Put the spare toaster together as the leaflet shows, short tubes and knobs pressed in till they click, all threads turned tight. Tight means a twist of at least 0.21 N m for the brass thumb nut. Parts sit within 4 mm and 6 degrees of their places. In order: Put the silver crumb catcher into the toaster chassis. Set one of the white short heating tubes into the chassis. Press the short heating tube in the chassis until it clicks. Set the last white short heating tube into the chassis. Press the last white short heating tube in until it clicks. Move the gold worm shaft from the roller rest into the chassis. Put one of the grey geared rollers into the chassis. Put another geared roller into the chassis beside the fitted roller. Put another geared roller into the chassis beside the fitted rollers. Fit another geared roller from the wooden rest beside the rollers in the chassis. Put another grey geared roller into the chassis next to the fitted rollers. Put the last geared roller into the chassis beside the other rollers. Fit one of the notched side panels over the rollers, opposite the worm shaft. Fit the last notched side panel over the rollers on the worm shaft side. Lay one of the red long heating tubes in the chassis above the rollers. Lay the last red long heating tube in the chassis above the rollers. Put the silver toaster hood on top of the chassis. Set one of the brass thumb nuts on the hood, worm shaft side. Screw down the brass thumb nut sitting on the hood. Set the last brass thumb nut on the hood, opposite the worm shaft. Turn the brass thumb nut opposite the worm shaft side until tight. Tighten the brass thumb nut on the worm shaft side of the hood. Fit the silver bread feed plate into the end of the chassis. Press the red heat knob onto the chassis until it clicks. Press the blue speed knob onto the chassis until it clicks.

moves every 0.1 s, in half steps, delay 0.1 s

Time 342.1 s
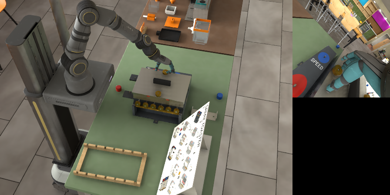C550 R516820565501600500597499474069t513491604i517588604m504558600e433722557

Rm500529500
Rm500510499
Rt500501500i501500500m500497500
R500498498t500506501i500495500m500489501
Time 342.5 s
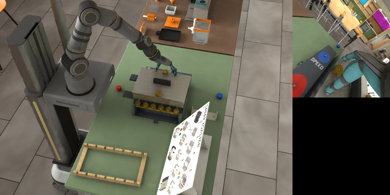C550 R516822565500600500596500474081t513490603i518585605m503592605e433722557

Rt500512501i500490500m500486501
Rt500515500m500487500
Rt500512500m500488500
Rt500512500i500494499m500488500
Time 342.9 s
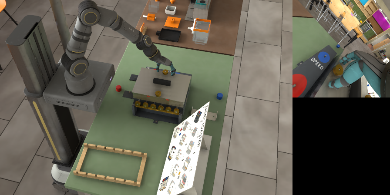C550 R516822565500600500596500474060t513503604i518575606m503577605e433722557

Rt500507500i500490499m500488500
Rt500507500i500489500m500490500
Ri500495500m500495500
Rt500504500i500495500m500497500
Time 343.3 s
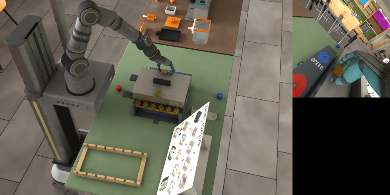C550 R516822565500600500596500474039t513513604i518565605m503564605e433722557

Rt500503500i500497500
Rt500505499i500496499m500498499
Rt500500501i500499500m500499500
Rt500504500i500495500m500495500
Rt500504500
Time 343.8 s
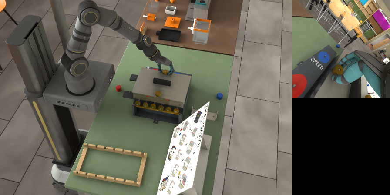C550 R516822565500600500596500474031t513517604i518561605m503561605e433722557

Rt500506500i500495500m500495500
Ri500501500m500495500
Rt500503499i500496499m500499499
Rt501517495i500487497m500495498
